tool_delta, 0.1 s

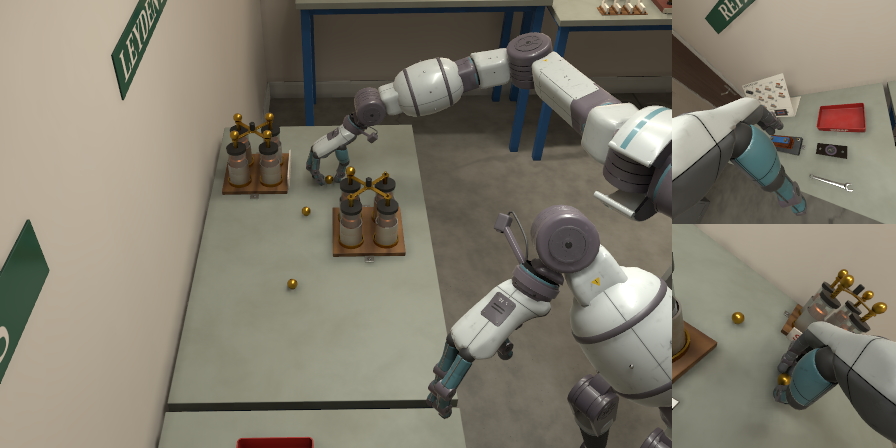R -35 1222 1640, -1 100 0, -100 -1 -7, 25, tips 21 35 153, 30 80 155, 5 82 155. L 193 842 637, 0 100 0, 79 0 62, 119, tips 22 14 152, 30 -130 154, 6 -130 154. Base. Camera 1243, -1 65 76, 100 1 0

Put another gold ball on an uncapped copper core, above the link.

R500500500500500500490t500505500i500494500m500494500 B500500500
